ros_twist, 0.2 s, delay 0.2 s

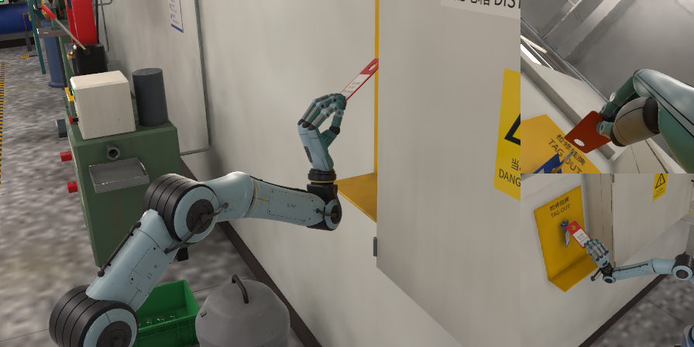R 934 -200 275, 58 -44 68, -25 70 66, 0, tips 19 48 147, 25 62 150, 5 61 149, -14 59 145, -33 60 130. Camera -407 -640 693, 83 40 -39, 41 -91 -6

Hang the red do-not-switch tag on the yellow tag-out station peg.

twist: {linear: {x: 0.004, y: -0.002, z: 0.000}, angular: {x: 0.00, y: 0.00, z: 0.00}}
gripper: {position: 0.000}
thumb: {thumb_x: 0.000, thumb_y: 0.000, thumb_z: 0.000}
index: {index_x: 0.000, index_y: 0.000, index_z: 0.000}
middle: {middle_x: 0.000, middle_y: 0.000, middle_z: 0.000}
ring: {ring_x: 0.000, ring_y: 0.000, ring_z: 0.000}
little: {little_x: 0.000, little_y: 0.000, little_z: 0.000}
